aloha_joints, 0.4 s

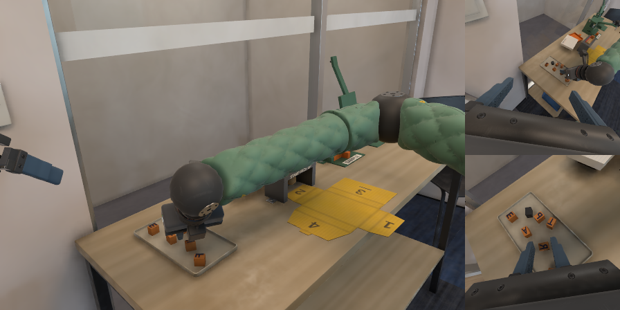R joints 90 19 -93 115 -129 99 106, 708 97 52, 61 -12 -79, -20 -98 0, 32. L joints 38 57 4 131 -93 91 6, 614 365 299, 59 -50 -63, -67 -74 -4, 110. Torso joints 503. Camera 99 313 478, 82 -44 -37, -49 -87 -4
[0.656, 0.999, 0.074, 2.282, -1.616, 1.592, 0.107, 1.00, 1.567, 0.326, -1.630, 2.012, -2.246, 1.721, 1.858, 0.29, 0.503]

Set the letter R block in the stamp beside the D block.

[0.656, 0.999, 0.074, 2.282, -1.617, 1.592, 0.107, 1.00, 1.547, 0.325, -1.646, 2.001, -2.272, 1.706, 1.859, 0.29, 0.503]
